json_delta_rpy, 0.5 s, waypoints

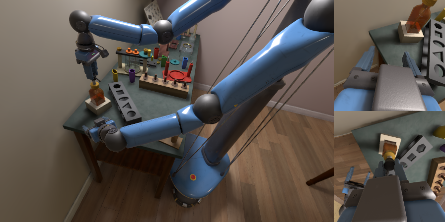R 683 -148 974, 0 0 -100, -43 -90 0, 28. L 676 47 850, 43 -75 -51, -87 -50 1, 76. Base. Camera 552 532 1439, -26 -65 -71, -97 21 15

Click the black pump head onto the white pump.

{"right": {"position": {"x": 0.0, "y": -0.2, "z": 2.5}, "rotation": {"roll": 0.0, "pitch": 0.2, "yaw": 0.0}, "grip": 0.47}, "left": {"position": {"x": 0.0, "y": 0.0, "z": -0.2}}, "base": {"forward": -0.1, "left": 0.1, "turn_left": 0.0}}
